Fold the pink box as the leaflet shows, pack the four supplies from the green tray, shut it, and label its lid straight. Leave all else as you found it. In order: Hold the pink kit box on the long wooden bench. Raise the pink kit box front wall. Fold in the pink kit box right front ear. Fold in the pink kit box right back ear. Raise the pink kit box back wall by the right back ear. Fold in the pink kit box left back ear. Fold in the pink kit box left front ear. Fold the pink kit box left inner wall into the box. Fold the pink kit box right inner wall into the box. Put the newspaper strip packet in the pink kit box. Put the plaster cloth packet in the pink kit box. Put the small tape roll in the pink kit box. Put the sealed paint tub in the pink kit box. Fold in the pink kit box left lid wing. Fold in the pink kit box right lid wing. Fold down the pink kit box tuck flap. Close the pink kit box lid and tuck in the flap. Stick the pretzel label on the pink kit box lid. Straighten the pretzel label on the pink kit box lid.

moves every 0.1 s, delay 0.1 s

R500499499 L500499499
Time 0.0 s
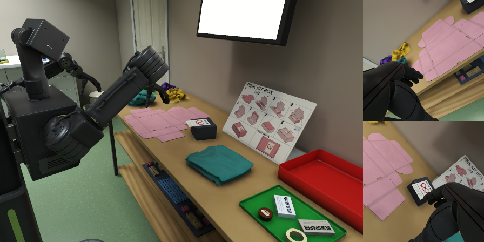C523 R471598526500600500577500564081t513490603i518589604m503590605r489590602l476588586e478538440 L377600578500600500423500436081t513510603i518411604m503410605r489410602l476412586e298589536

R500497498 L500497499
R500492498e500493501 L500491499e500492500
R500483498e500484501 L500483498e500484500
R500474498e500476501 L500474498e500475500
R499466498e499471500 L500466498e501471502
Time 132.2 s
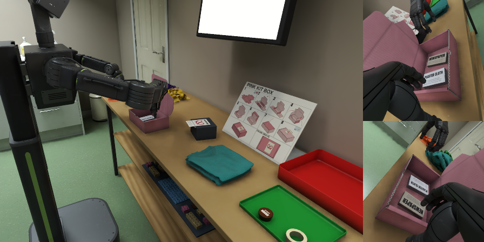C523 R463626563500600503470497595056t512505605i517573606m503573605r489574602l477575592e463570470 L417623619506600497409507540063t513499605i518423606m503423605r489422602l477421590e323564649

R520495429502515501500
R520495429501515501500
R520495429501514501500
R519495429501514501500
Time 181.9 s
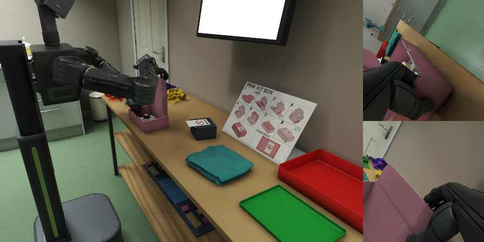C523 R468590595506593536548466581051t513507604i518571605m503571605r490571602l477573591e464570486 L427646615524597506454506589003t513471604i518455605m505455605r489456602l476456592e351565659

Ll501503499
Lt505460473i498526485
L500498499
hold
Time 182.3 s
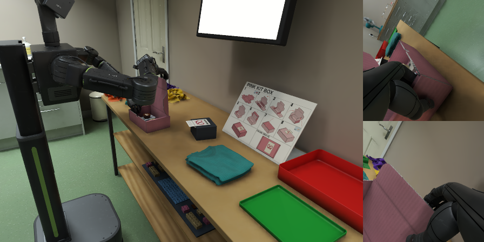C523 R468590595506593536548466581051t513507604i518571605m503571605r490571602l477573591e464570486 L427646615524597506454506589003t514470603i518455605m506455605r489457602l477457592e351565659

hold
hold
R487501495500499499500 L499502499
R475502491501497498500 L499505499
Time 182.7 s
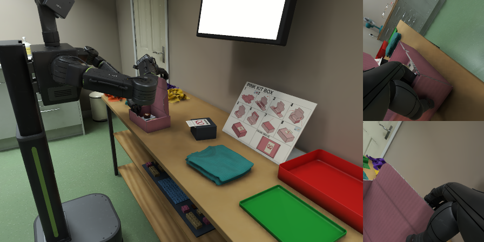C523 R468590595506593536548466581051t513507604i518571605m503571605r490571602l477573591e464570486 L427646615524597506454506589003t514470603i518455605m506456605r489457602l477458591e351565659

R465503487501497497500 L499507499m498514492l502502499
R461504486501497497500 L499508499501500500500
R461507485501497497500 L499509499
R463511485i500499501e496508493
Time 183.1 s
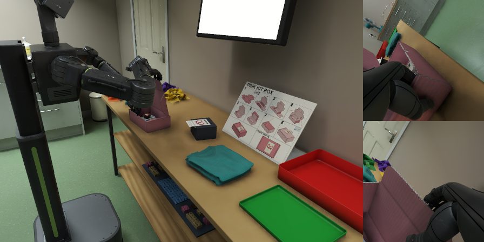C523 R458591591508592538545463581052t513507604i518572605m503571605r490571602l477573591e464572484 L427647615524597507454505589003t514471603i517455605m504456605r489457601l477458591e351565659

R466516484501499499500 Lt506459472m500512493l500501500
R468521484502499499500i500497501
R472526486504500498500
R477532488505499497500i501495500
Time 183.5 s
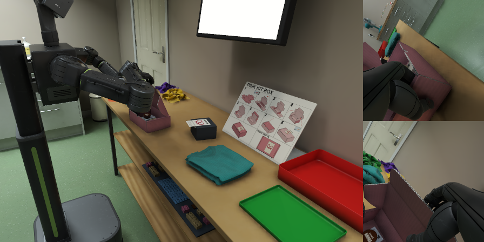C523 R448596587509591539543461581053t513507604i517575606m503571605r490571602l477573591e462576481 L427647615524597507454505589003t513471603i517455605m504456605r489457601l476458592e351565659

R484537491505499497500i501493500
R491541495505499497500
R501540502505500498500i501493500
R509538507506500497500e488521493
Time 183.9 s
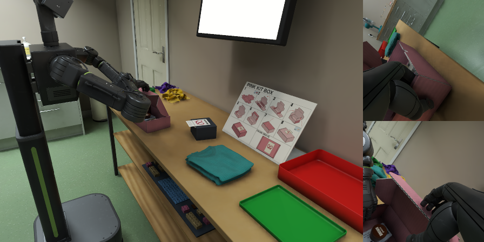C523 R444605584513588546541454578052t513507604i518570606m503573604r490571602l477573591e458584476 L427647615525597507454505589003t513471603i517455605m503456605r489457601l476458592e351565659

R516532511506500497500i500500499m501497501e491516497
R520525513506499497500i500503500e493513499
R517516510e495509501
R511509506502500499500m500501500e498505501
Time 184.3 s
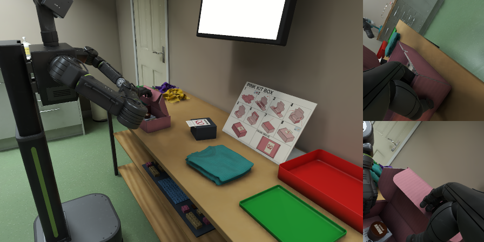C523 R448614587516584552539447575050t513507604i518569605m504570606r490572602l477573591e455590475 L427647615525597507454505589003t513470603i517455605m503456605r489457601l476458592e351565659

R506504503i500501500m500501500r499498500
L499508500
hold
Rr499499500
R502500499499500501500t500498500i500503500m500503500r499502500l500503500 Lt505466481i499520490m501510495r501504499
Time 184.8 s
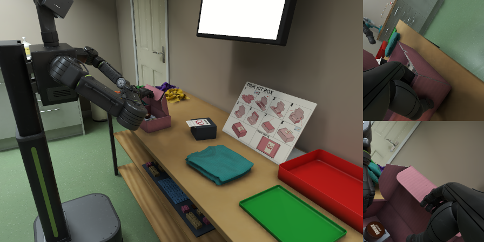C523 R449615588516583553539445574051t513507604i518571605m504571606r490571602l477573591e454591475 L427647615525597507454505589003t513470603i517455605m503456605r489457601l476458592e351565659

R503494493494498502500t500492500i500508500m500508500r498508500l500507498 L499506500t501488496i500507498m500503499r500501500
R504487485489496504500r499509500 L499503500t500501500i500499500m499500500r500499500l500499500
R506482478484494505500r499508500 L499501500t500501500i500499500m499499500
R508480471482493505500r499505500 L499498500t500501500i500498500m500498500r500498499l499498500
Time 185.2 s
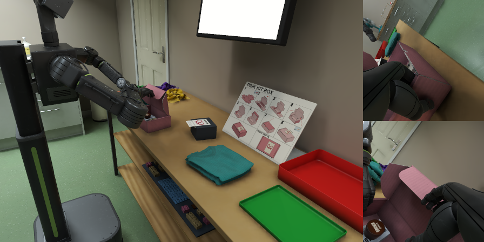C523 R450614586514586549538449577063t513501605i518577606m504577606r489578602l477578591e456588474 L427647615524597507454505589005t513472603i518453606m504455605r489456602l476457592e351565659

R512481464480492504500l499503499 L498494500t500502499i500498499m500498499r500497500l500497500
R517483456480492503500r499500501 L498491499t500505499i500494499m500493499r500492500l500494500
R525486449481490502500 L498486498500499500500t500510501i500487499m500488500r500491500l501483500e500490501
R532489446484488501500r500497501 L499480498500498500500t500514501i500483499m500483500r500487500l500483501e498486502
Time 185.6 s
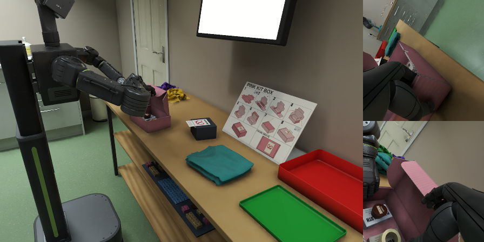C523 R453609576508594532534467588067t513499604i518579605m504579606r489584602l477579590e459574468 L427646615524597507454505589011t513474603i517450605m503451604r489452601l476454592e351565659

R540492447489486500500r500497500 L498469500499496500500t499516501i500483500m500482501r501485501l500482501e494479503
R546493452495484500500r501497500 L496459504499494500500t499517500i500484500m500482500r501482501l499481499
R552496468500483500500 L490456514496490501500t500514500i500487500m500485500r500484501l500484497
R556497486503483499500 L483459526494487501500i500491500r500486500l501490497
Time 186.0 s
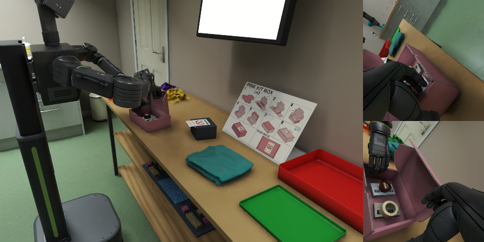C523 R464607560504598519521481596067t513499604i518579605m504579606r489581602l477580590e455562455 L427638615524597507451505587050t513492604i517430605m503430605r490434602l475431593e349559660

R558499506505484499500 L476466540490483502500l502496498
R558499520505484499500 L473471550488481502500
R553501526505486499500 L477474554487480502500
R545502527504487499500 L485475552488479502500
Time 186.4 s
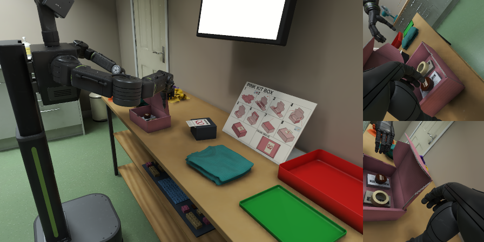C523 R482607558500597522504478597067t513499604i518579605m504579606r490580603l477580590e456562457 L421626625521598503438511578067t513501604i518421605m503421605r490421602l478423591e334556662

R532503524504490499500 L502474547488479501500e480496499
R519504520e511506530 L519472542489480500500
R507504516e507503520 L536470537490480499500
R499505513 L548470531491481498500
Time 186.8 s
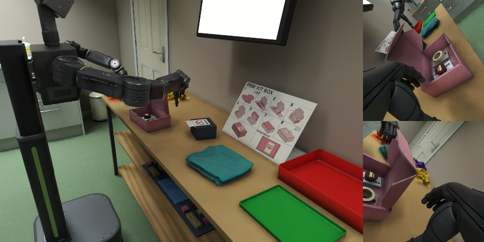C523 R494607567497597526492474596067t513499604i518579605m504579606r490580603l477580590e461566469 L419619640520598494422520560067t513501604i518421605m503421605r490421602l478423591e324555661

R496504510500499500500 L552474515493484498500
R495503507 L550480499494487498500
R496502504 L536487492
hold
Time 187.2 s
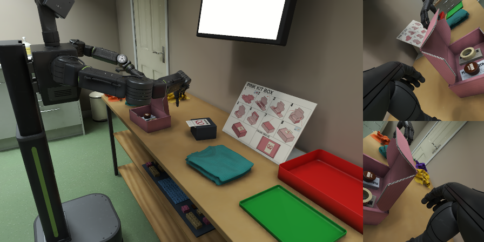C523 R494609570497596526491474596067t513499604i518579605m504579606r490580603l477580590e462567473 L434610647523597489413525543068t513501604i518421605m503421605r490421602l478423591e333553662

L508497495
hold
hold
hold
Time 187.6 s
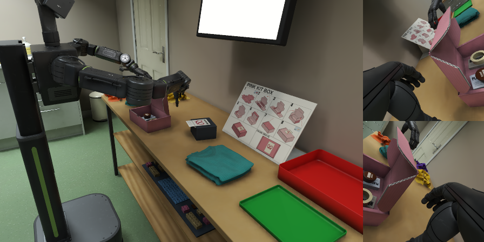C523 R493609571497596526490474596067t513499604i518579605m504579606r490580603l477580590e462567473 L439609645524596489412527540068t513501604i518421605m503421605r490421602l478423591e338552661

hold
hold
R486499506502499500500 L501500485500501498500
R474500514504499500500 L505501472499502497500e510496499
R465501524 L511501460499502497500
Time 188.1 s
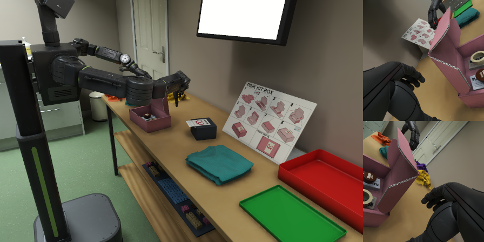C523 R492609572497596527490473596067t513499604i518579605m504579606r490580603l477580590e462567473 L440609644525596489412527540068t513501604i518421605m503421605r490421602l478423591e338552661

R464501529503499500500 L516500457499502497500
R466500531 L517500457
R468501529502499500500 L516500461499501498500
R471501525502499500500e504498515 L513501464499501498500
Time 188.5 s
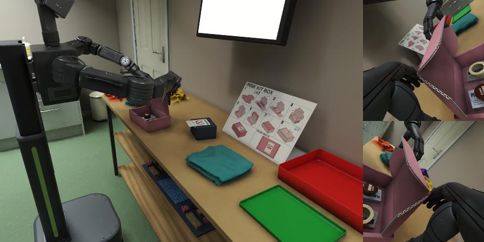C523 R481610580496595530489470595067t513499604i518579605m504579606r490580603l477580590e463567475 L445609631527595487414530541068t513501604i518421605m503421605r490421602l478423591e344549661

R472502520503498500500 L509502467498502497500
R473503512506496501500i500501500 L502504469497504495500
R472506504508493501500 L494507471496507493500
R471512494511489502500 L484512474494511491500
